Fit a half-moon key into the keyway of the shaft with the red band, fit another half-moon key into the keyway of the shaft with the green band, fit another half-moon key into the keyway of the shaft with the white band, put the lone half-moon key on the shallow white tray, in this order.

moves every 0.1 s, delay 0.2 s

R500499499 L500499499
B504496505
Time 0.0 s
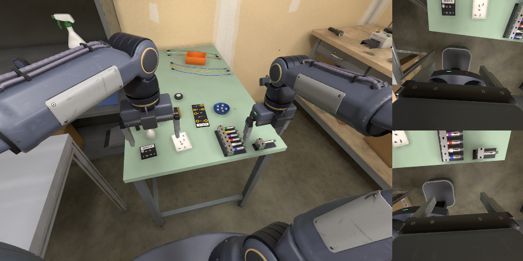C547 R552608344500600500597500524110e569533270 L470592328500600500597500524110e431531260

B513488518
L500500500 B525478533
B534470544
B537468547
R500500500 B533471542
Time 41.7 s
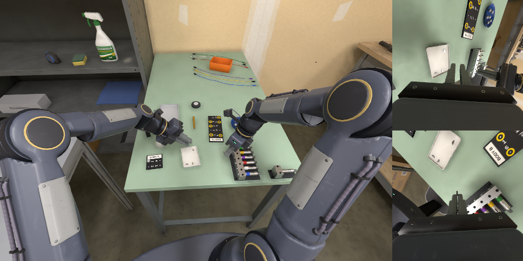C547 R531645351470595495555521581002e561537295 L491642366570571507571430507011e423558301

R523501493509486492500 L498497499
R523502493509486492500 L498498500
R522502494509486492500 L498498499
R522503494509486492500 L498498499
R521504494509486492500 L498497499
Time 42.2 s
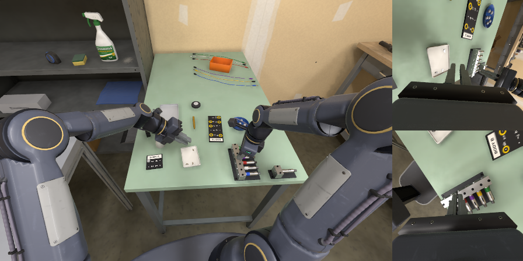C547 R542646348484599505535501594002e563535288 L490642366570571507571430507011e423558301

R521506494510485492500 L498497500
R520508494509486492500 L498498499
R518510494508487492500 L498498499
R513509496507490494500
R509506497505493496500 L499498500
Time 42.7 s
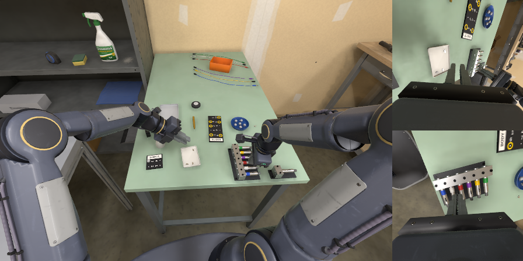C547 R554649345495598519508482598002e566534282 L489641366570571507571430507011e422558301

R505502498503496498500
L499499499
hold
hold
R499504499
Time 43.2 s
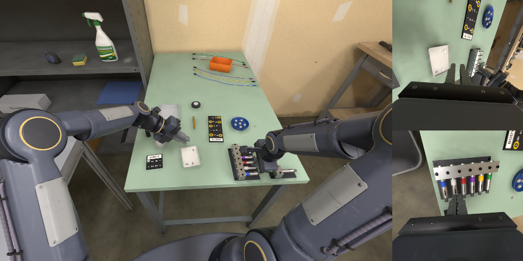C547 R558652344499597526496474596002e566534281 L489640366570571507571430507011e422558301

R499508498
R500508498
R500505499
R500503498
R500501497499501500500
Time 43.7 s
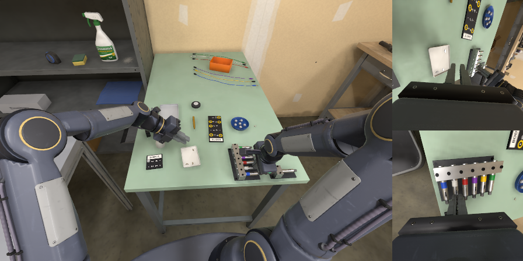C547 R558655344499597526496474596002e566534283 L489640366570571507571430507011e422558300

R500501497497501499500
R500500497493500499500
R500500497488499499500
R500500497485500499500
R499501498484502499500e491505523
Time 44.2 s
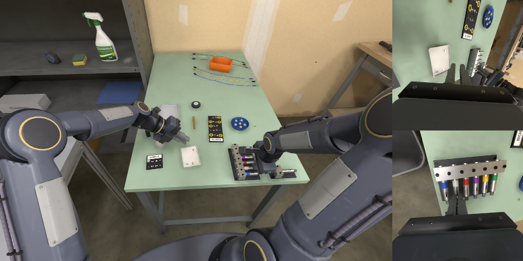C547 R558655344499599517496483598002e565535287 L489641366570571507571430507011e422558300

R499501498486503500500
R499501499493498500500
R500501500499493500500
R500501499501496500500
R500500499500501500500
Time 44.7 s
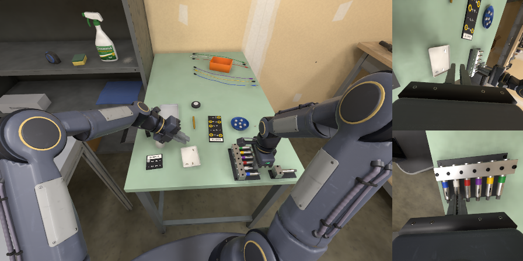C547 R558656344500600499495501600002e563537294 L489640366570571507571430507011e422558300

hold
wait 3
R500499499500500500510
R500499499500500500507
hold
hold
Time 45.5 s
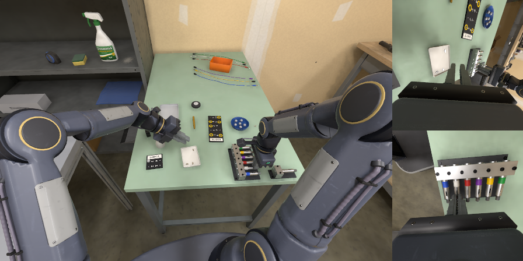C547 R558656344500600499494501600002e563537294 L489640366570571507571430507011e422558300

hold
hold
hold
hold
R497496499501501500500
R495492498501502500500
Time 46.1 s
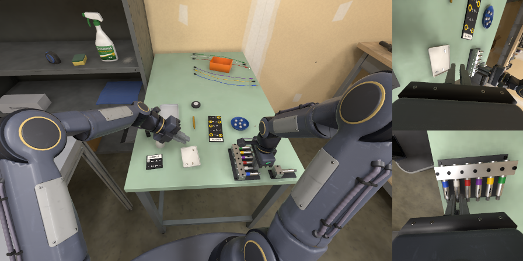C547 R558656344500600499494501600008e563537294 L489640366570571507571430507011e422558300

R493493495
R493497492
R495501493
R498503497
R499505499
